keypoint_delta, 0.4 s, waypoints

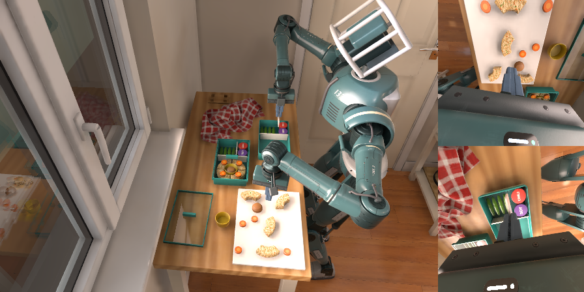R 239 979 1208, 1 100 1, 99 0 -10, 3. L 143 947 727, -1 100 1, -96 -1 29, 0. Base. Camera 1099, -2 70 72, 100 3 0

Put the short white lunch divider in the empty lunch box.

R501527501503500498494500499 L500500500496499502504500499
